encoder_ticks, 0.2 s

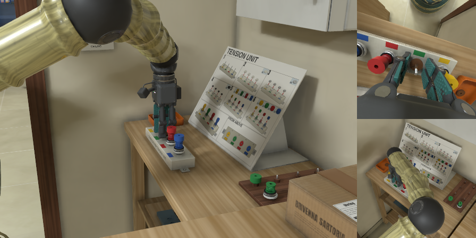R joints 119 0 70 95 -62 -69 63, 603 267 17, 0 0 -100, -37 93 0, 39. Torso joints 491. Camera 700 -866 443, -5 94 -33, 100 5 0
3400,2046,2843,3135,1348,1258,2770,39,491

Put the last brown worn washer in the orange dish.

3400,2046,2842,3134,1348,1258,2769,25,491
